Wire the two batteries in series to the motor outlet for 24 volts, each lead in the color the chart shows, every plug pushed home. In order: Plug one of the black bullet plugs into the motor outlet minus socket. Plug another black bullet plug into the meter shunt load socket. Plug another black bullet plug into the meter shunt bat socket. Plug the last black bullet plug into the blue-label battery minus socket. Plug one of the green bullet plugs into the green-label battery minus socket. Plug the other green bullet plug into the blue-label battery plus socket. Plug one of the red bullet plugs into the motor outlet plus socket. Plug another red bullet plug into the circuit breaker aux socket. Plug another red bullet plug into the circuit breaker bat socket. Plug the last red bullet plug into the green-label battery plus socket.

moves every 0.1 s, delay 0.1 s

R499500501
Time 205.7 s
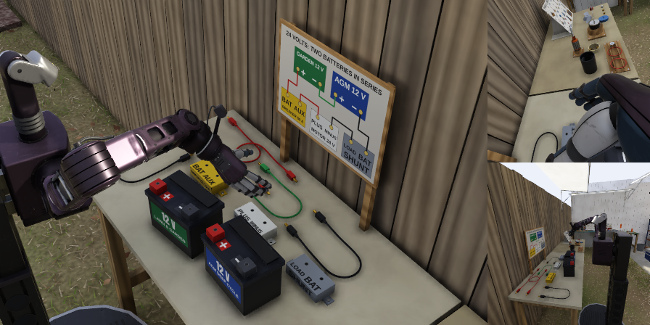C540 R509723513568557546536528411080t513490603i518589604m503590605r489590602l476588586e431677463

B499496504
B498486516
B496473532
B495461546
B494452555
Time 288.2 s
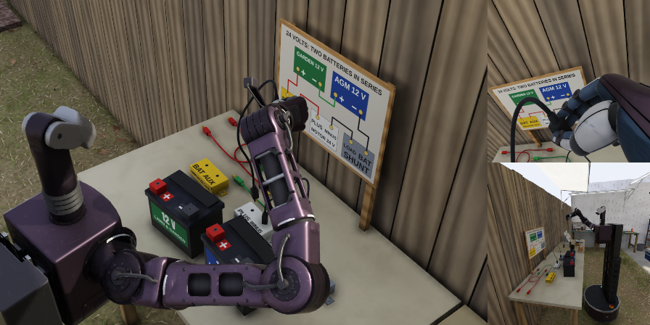C540 R518672501471553580594500534012t512526605i520551606m506551605r492536547l482535542e520685402

hold
hold
Rt503517494m499493497
hold
hold
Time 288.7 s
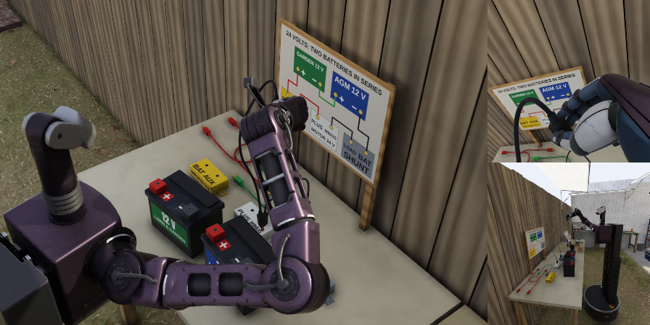C540 R518672501471553580594500534012t512526605i520551606m506551605r492536547l482535542e520685402

hold
hold
hold
hold
hold
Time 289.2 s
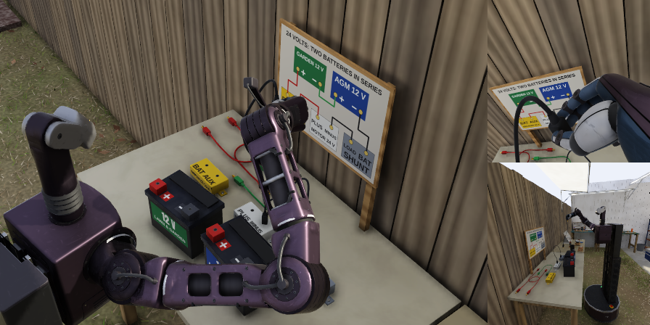C540 R518672501471553580594500534012t513526605i520551606m505551605r492536547l482535542e520685402

hold
hold
hold
hold
hold
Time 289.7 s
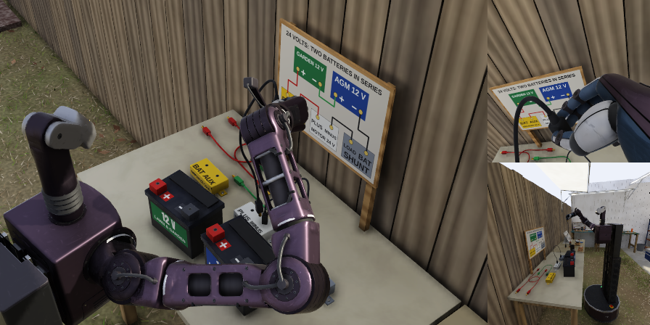C540 R518672501471553580594500534012t513526605i520551606m505551605r492536547l482535542e520685402

hold
hold
hold
hold
hold
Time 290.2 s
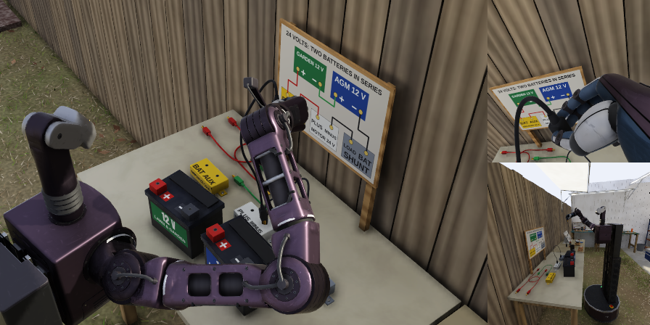C540 R518672501471553580594500534012t513526605i520551606m505551605r492536547l482535542e520685402

hold
hold
hold
hold
hold
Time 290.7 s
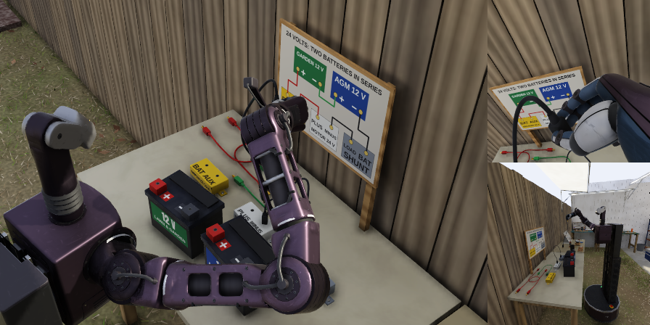C540 R518672501471553580594500534012t513526605i520551606m505551605r492536547l482535542e520685402

hold
hold
hold
hold
hold
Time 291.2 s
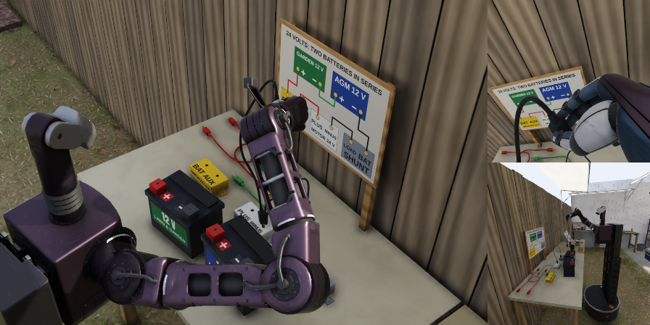C540 R518672501471553580594500534012t513526605i520551606m505551605r492536547l482535542e520685402

hold
Rt501517494i499491497
hold
hold
hold
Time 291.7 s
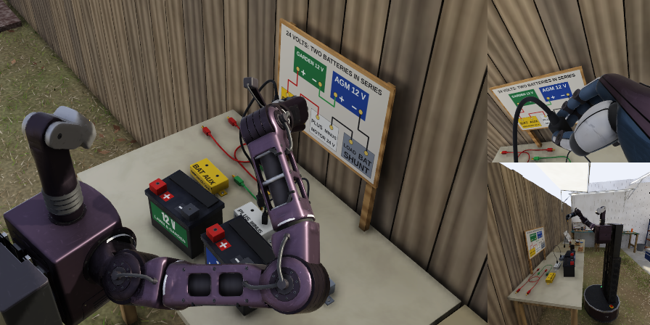C540 R518672501471553580594500534012t512526604i520551606m505551605r492536547l482535542e520685402

hold
hold
hold
hold
hold
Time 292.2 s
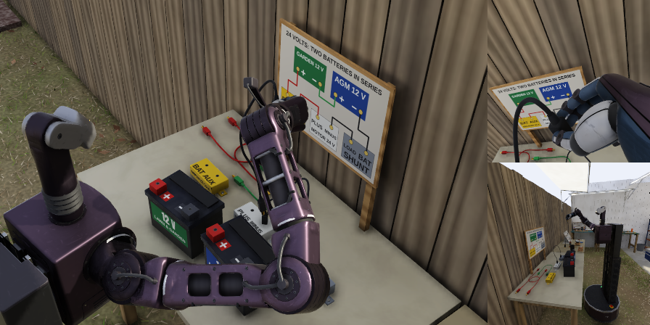C540 R518672501471553580594500534012t512527604i520551606m505551605r492536547l482535542e520685402

hold
hold
hold
hold
hold
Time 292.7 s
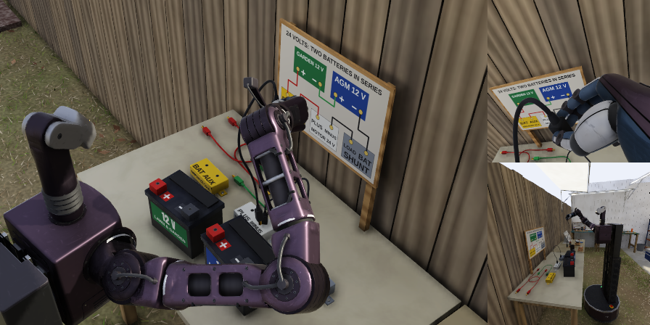C540 R518672501471553580594500534012t512527604i520551606m505551605r492536547l482535542e520685402

hold
hold
hold
hold
hold
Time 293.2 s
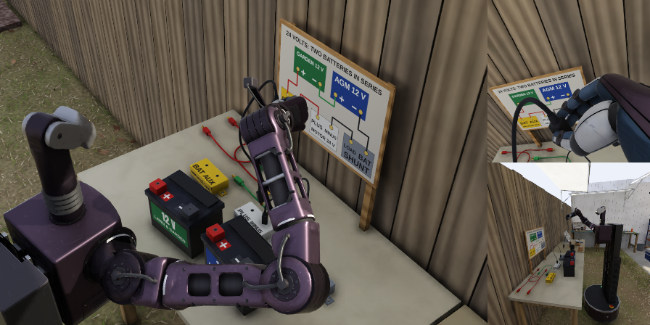C540 R518672501471553580594500534012t512527604i520551606m505551605r492536547l482535542e520685402

hold
hold
hold
Rt503517494
hold
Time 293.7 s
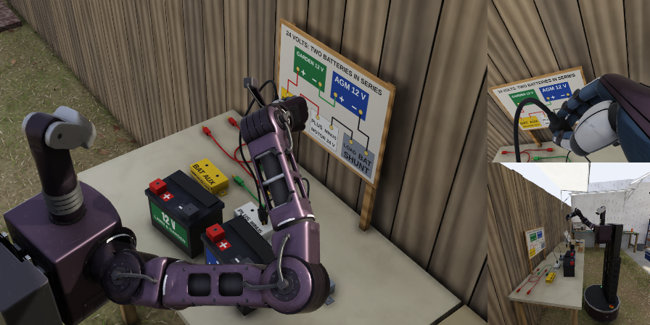C540 R518672501471553580594500534012t512527604i520551606m505551605r492536547l482535542e520685402

hold
hold
hold
hold
hold
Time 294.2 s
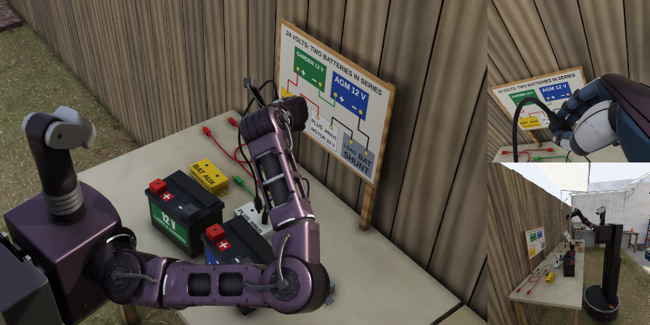C540 R518672501471553580594500534012t513527604i520551606m505551605r492536547l482535542e520685402

hold
hold
hold
hold
hold
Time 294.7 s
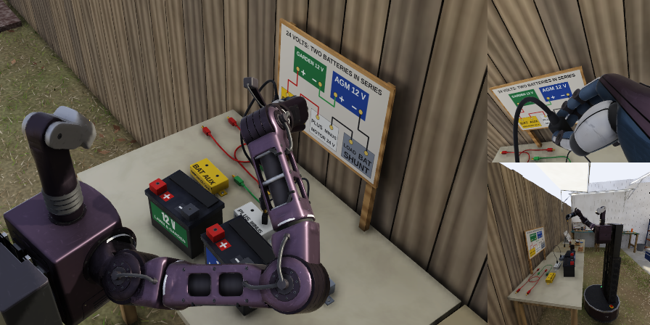C540 R518672501471553580594500534012t513527604i520551606m505551605r492536547l482535542e520685402

hold
hold
hold
hold
hold
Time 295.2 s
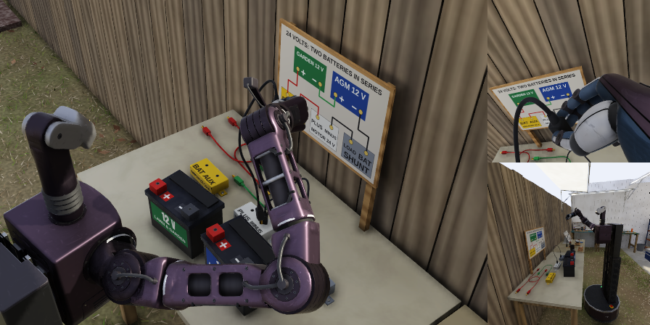C540 R518672501471553580594500534012t513527604i520551606m505551605r492536547l482535542e520685402

hold
R514505485503499502500
R530511469505498504500
R542517456506498505500
R542518453506498505500
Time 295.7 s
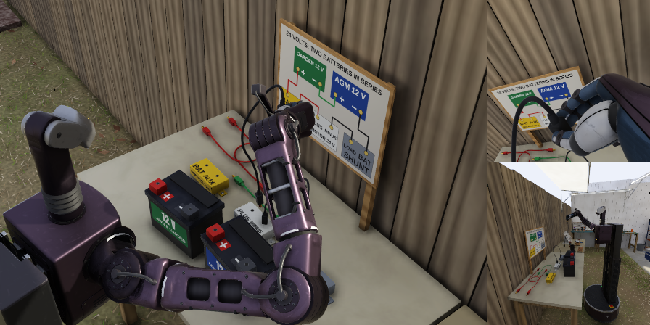C540 R523673497469550581594501535012t513527604i520551606m505551605r492536547l482535542e520690397

R539519455505497504500t503518493i498490496
R536521457503497504500t503520493i498489496m499492497
R534524457502497504500t504522491i498488495m499491496
R533526456501498503500t504523491m499490496
R532527455500498503500
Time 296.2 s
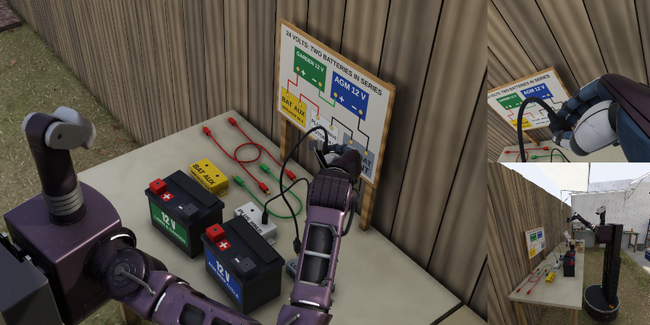C540 R542683475462541583592505540012t513527604i520551606m505551605r492536547l482535542e513705381

R530529455499498502500
R527532456499498502500
R525535457498499501500
R521537458497500501500
R519540459496501501500
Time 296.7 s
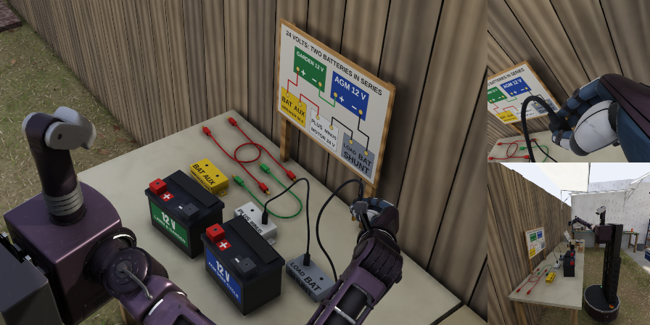C540 R556697453458540581590509543011t513527604i521551605m504551605r492536547l482535542e506712372

R517543462497504501500e487516490
R515547466498507501500t502520492i498489496m500493497e486518489
R512552474501511501500t502518494i498490497m500494498e481519486
R508556485503514502500e478516485
R502557503504517502500e479517487
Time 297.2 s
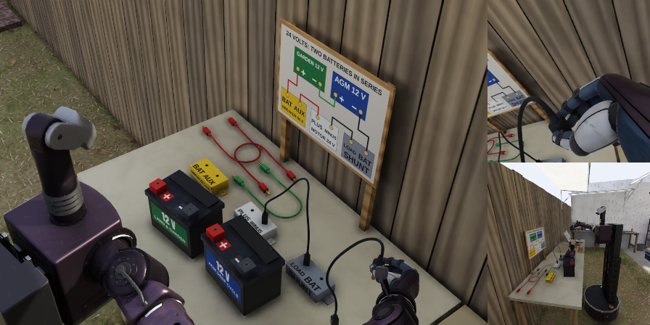C540 R565719435464541583593512535012t513527604i521551606m505551605r492536547l482535542e499719366

R498556520504517501500t502520493i498489496m500492497
R495551534503515500500t503522491i498488495m500491496
R493547541502512500500t503523491i497487495m500490496
R492543546501509499500
R492540548500507498500
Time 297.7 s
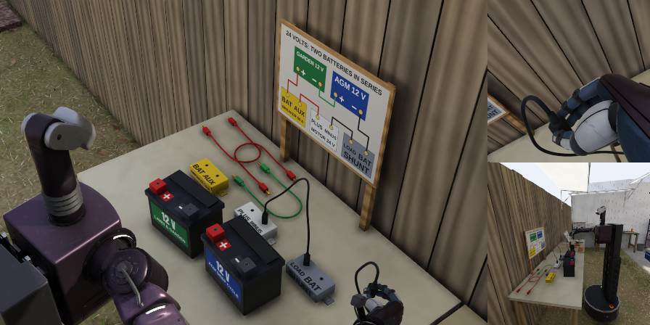C540 R565745444485536592599512512011t513527604i520551606m505551606r492536547l482535542e494723363

R492537550499506498500
R491537551499504498500
R490540553498504498500
R491539552498503498500
R492538550497503498500
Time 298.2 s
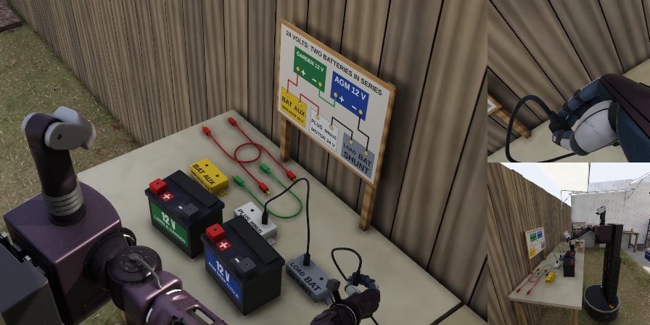C540 R562764467494537593600509503011t513527604i519551606m505551606r492536547l482535542e510715376

R492537549497502497500
R492538549497502497500e527515557
R492538548497501497500e521518556
R493536544498501497500e515520554
R493534538498501497500
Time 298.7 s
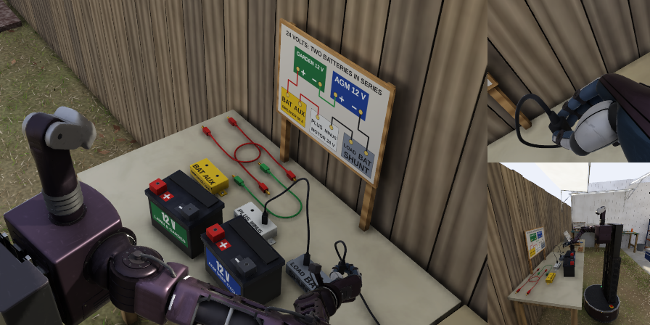C540 R559782490498541591600505500011t513527604i519551606m505551606r492536547l482535542e524722401

R494529527498501498500
R496524518
R497515509
Rt502519493i499489496m499492496
Rt501516494i500491497m499493497
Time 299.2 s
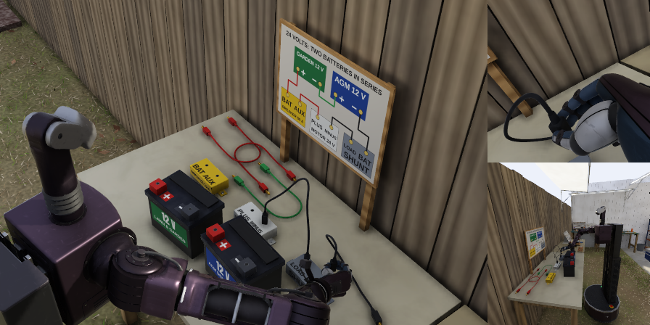C540 R558795502500543590600503499011t513527604i519551606m505551606r492536547l482535542e526731417

hold
Ri499491497
hold
hold
R496502502499500499500
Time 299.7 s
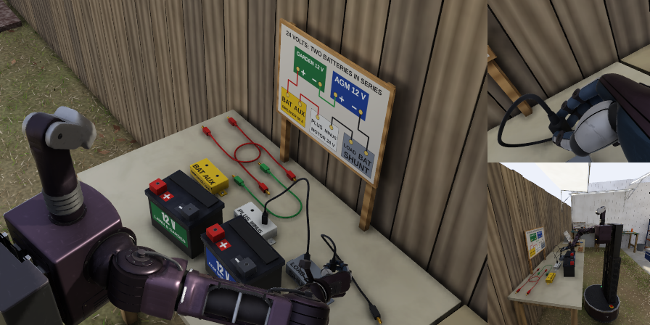C540 R557796503500543590600503498012t512526604i520551606m505551606r492536547l482535542e526731418

R492506504499500498500
R487511507499500496500
R485514507499500496500
R487515507498500496500
R491514504498500497500
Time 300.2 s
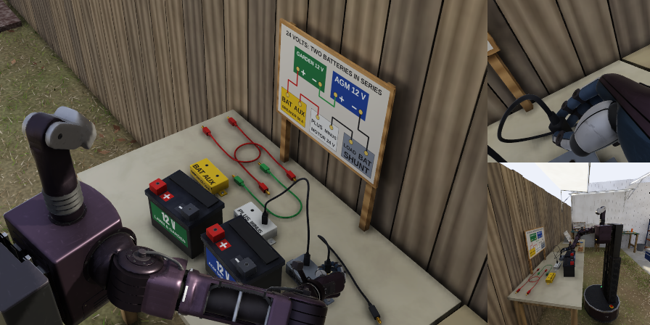C540 R554800505502544590600499499012t512526604i520551606m505551606r492536547l482535542e526734421

R495511502
R498508500500500499500
R499506501
R499505501
R499504500
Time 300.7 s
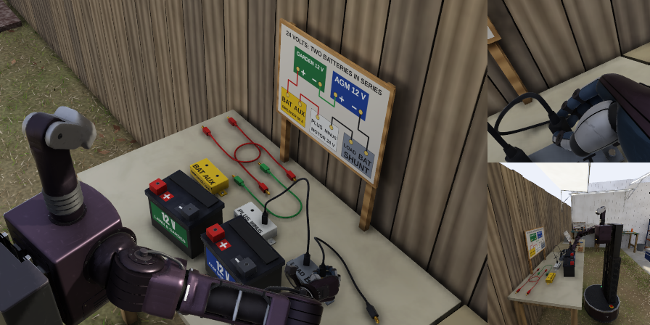C540 R552805506503545589600496499012t512526604i520551606m505551606r492536547l482535542e525738424

Rt502518494i498490497m500493497
Rt502520493i498489496m500492496
Rt502522492i498488496m500491496
Rt501523491i498487495m500490496
R499502500t503531485i496482492m499486493
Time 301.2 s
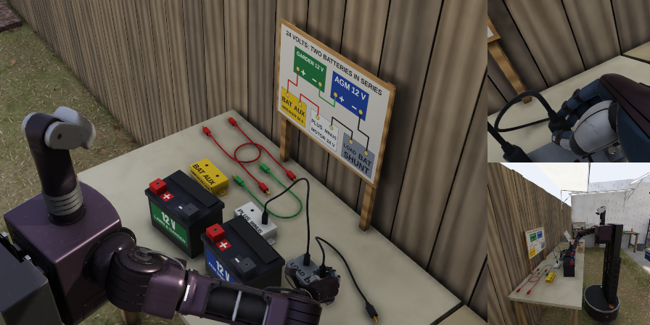C540 R552806506503545589600496499012t513527604i520551606m505551605r492536547l482535542e524739424

R498504500t504535481i496480491m499483491
R497507501t504536481i496479491
R495510501t504535481i500478490
R494511501i501478490
R495512501
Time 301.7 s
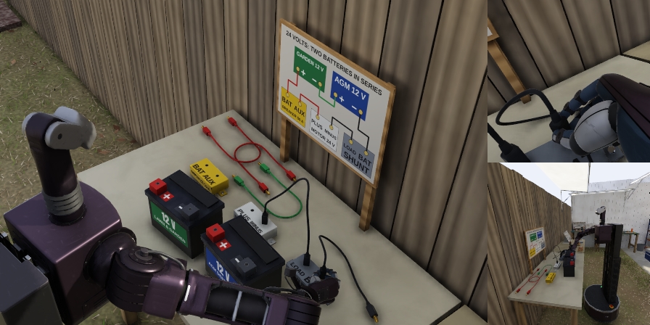C540 R552807506504545589600495498010t514527604i519551606m500550605r492536547l482535542e524740425

R495513502
R496513502t501535480m504484492
R496510501
R497510501t503536480i497480491m503483491
R498507501
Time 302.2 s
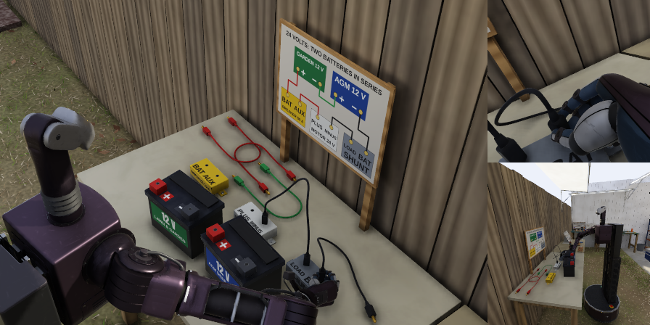C540 R552810505505544590600494498010t515528604i520551606m504550605r492536547l482535542e523742426

R499503501e501497502
R499501501
hold
hold
R499500500t501528487i499484494m500487493
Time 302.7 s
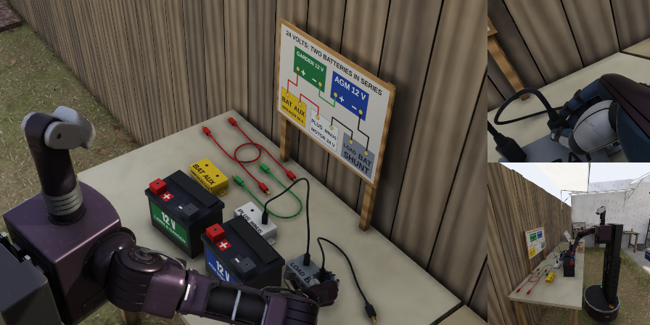C540 R552810505504545589600495498010t516528604i518551606m505550605r492536547l482535542e523741426

R499498500500500500500t500510497i500494498m500495498
R500498500500500499500t500499500i500501500m500501500
Rt500497500i499503500m499503500
R499498500t500496500i499505500m499505500
R499497497t499487499i500515499m500515500r500499503l501498502
R501492480500499501500t498488499i500511499m500512500l500499504
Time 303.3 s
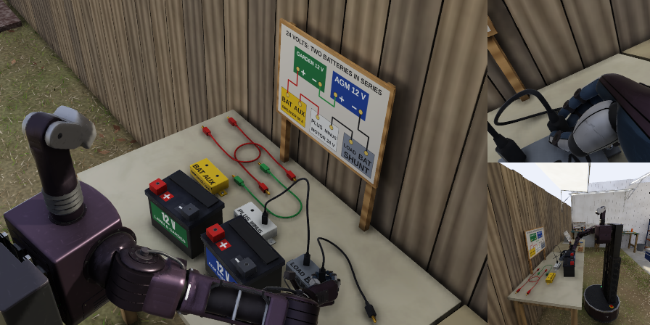C540 R552809505504545589600494498017t516524605i519554606m505553605r492536547l482535542e524741426

R503484462500497501500t497492500i501507500m501508500r500498506
R504473457501491503500t498498500l500499505
R502463463502485504500r500500503
R500454470500483506500r500500503l501499503
R498448473497484506500r500500502
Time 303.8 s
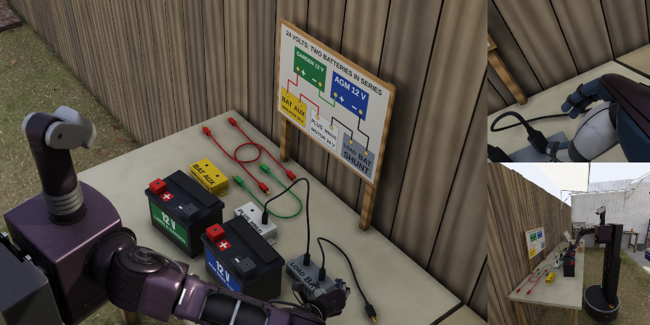C540 R553800491494544590600498508038t513513604i520565606m505564605r492534553l482533548e524732409

R500444476494486505500
R503445478491487504500r500500501
R509459484488490502500
R513476490486494500500
R515486496486495499500
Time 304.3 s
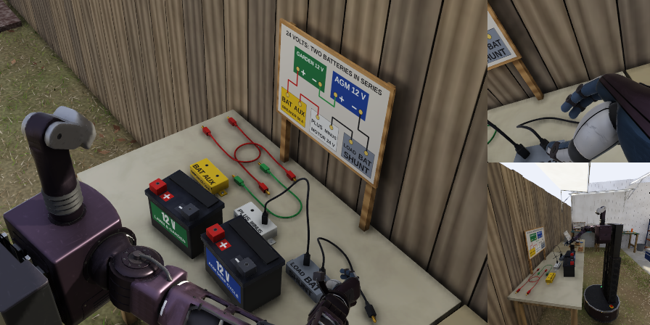C540 R554777479471552580595508529038t513514604i520564606m505564605r492534555l482532550e518718387

R518496500485495497500
R522506503483495495500
R526516506481496493500
R527523508480497492500
R526528509480498491500
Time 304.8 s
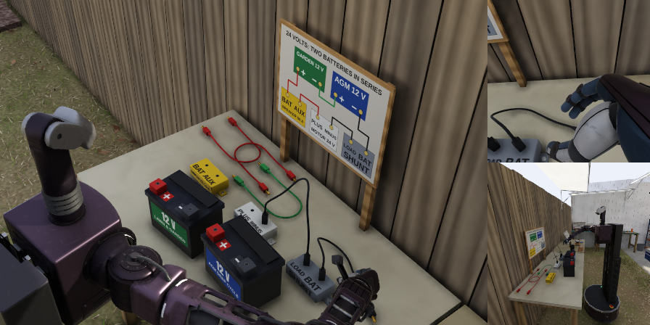C540 R564777478469573561593511534038t513514604i520564606m505564605r492534555l482532550e521716392

R525530509480498491500
R522530509481498490500
R518529510481498489500
R514528509481498489500
R512526508481497489500
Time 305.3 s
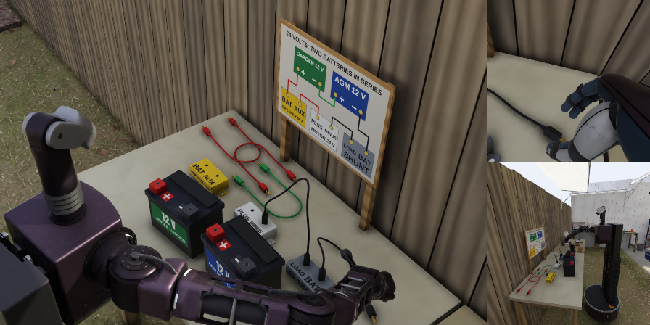C540 R576792481479592534593508535038t513514604i520564606m505564605r492534555l482532550e527719410

R510523507482497488500
R507519507482497488500
R504515506483497489500
R501510505485497490500
R500506503488497492500
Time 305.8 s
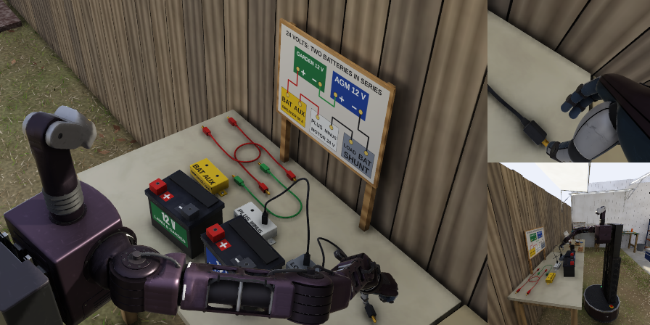C540 R581803483495600504593503537038t513514604i520564606m505564605r492534555l482532550e528723425

R499504502491498493500
R499502500494499496500
hold
hold
hold
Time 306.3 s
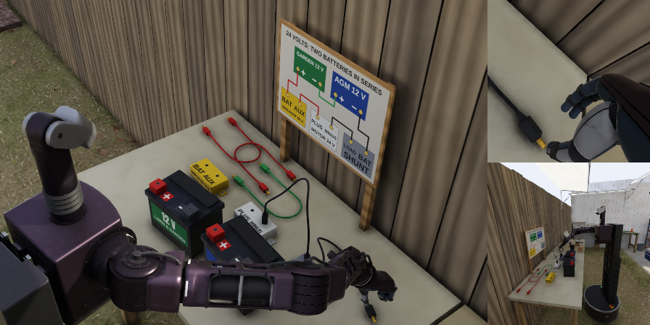C540 R582805484505599490592500540038t513514604i520564606m505564605r492534555l482532550e528724430

hold
hold
hold
R498499499
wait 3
R499509505495503501500t499501500i500498500
R500519509491507503500t500511499i500494499m500495499r500500499
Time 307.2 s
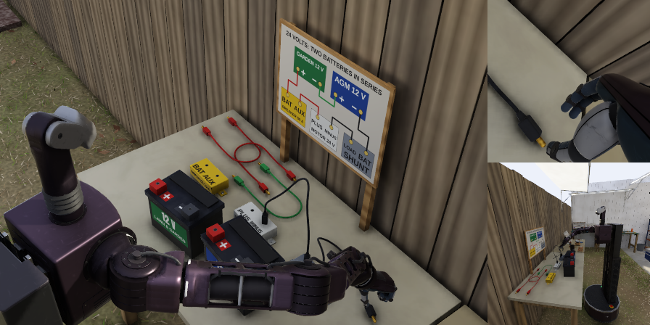C540 R582805483505599490592500540038t513514604i520564606m505564605r492534555l482532550e528724430

R499526512487511505500t500504500i500496500m500496500r500500501
R499526512487511505500t501511499i500494499m500495499r500500499
R497522509490508504500t502522493i499488497m500489497r500500498l500501498
R496518505494505502500t500505499i500497499m500498499r500500499l500501500
R497512502t499492502i500504501m500502502r500500501l500500501
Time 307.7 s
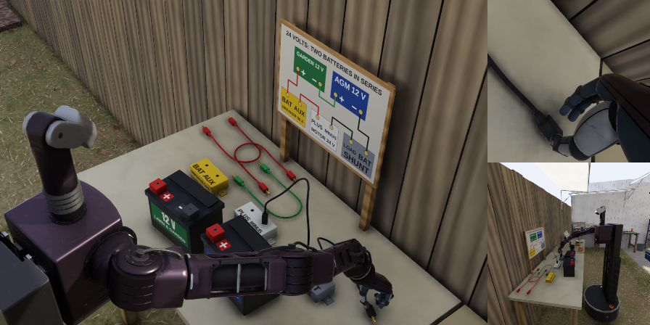C540 R582816487495596473596512526018t514526603i519556604m505558604r492534555l482533549e522735450

R497509501i501508502m500506502
R498505501499500500500t499488502i501506501
Rt500495500i500502500
Rt500499500i500501500
hold
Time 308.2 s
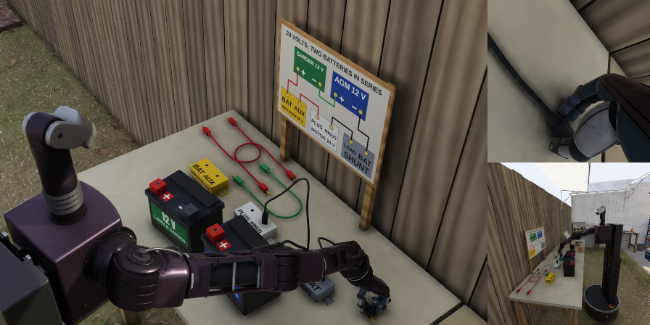C540 R581820488493595471596514523029t512518605i520560605m505560605r492534555l482533550e518741456

hold
Rt500506500i500496500m500496500
R499498500t500506500
Rt500506500m500496500
Rt500505500i500496500m500496500
Rt500505500i500496500m500496500
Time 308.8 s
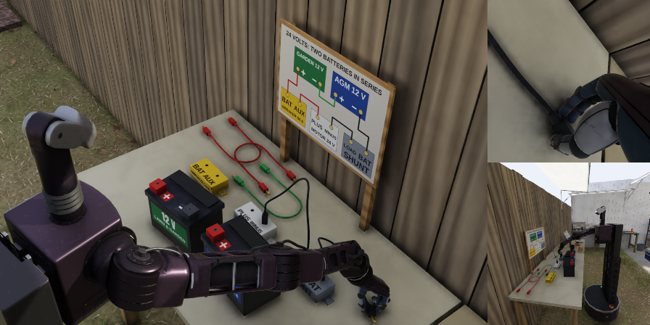C540 R581820488493595470596514524020t513523605i520556605m505556605r492534555l482533550e518740456

Rt500500499i500496500m500495500
Rt500502499i501500500m500499500
Rt501511497i500497499m500497499r500500499l500500499
R498499499t502520494i499494498m500495497r500500497l501500498
R498496499t502524492i498490497m499491496
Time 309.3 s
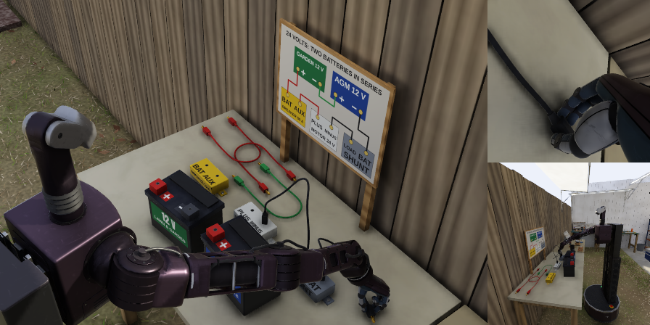C540 R581820488493595470596514524016t513525604i520553605m505554605r492534555l482533550e518740456

R500482499501500500500t502521492l501500498
R502466498503500500500i498488496m499490496r500500498l501500498
R505453494509500502500r500500498
R506447490515499505500m500490496r500500498l500500498e522457451
R508445487520499507500t501520492r500500498l500500498e517462447
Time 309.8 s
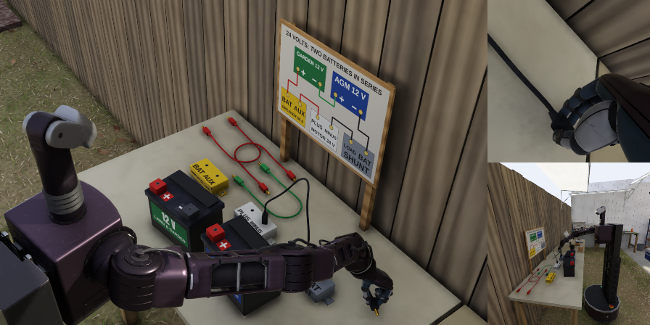C540 R582810487493596475596513524012t513528604i519553605m505553605r492534552l483533547e524731447

R507445486521498507500
R504445484521498507500i499489496r500500498l500500498
R500446483521498507500
R493448482522498507500
R486450481522499507500r500501499l500501499
